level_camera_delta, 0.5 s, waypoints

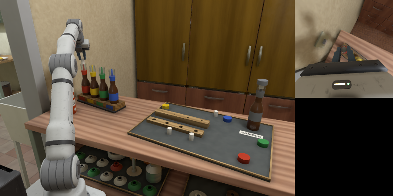R -406 243 1266, -8 85 51, 99 1 15, 19. Base. Camera 1662, 0 38 93, 100 1 0

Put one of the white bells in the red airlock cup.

R500513500500500500496 B500500500
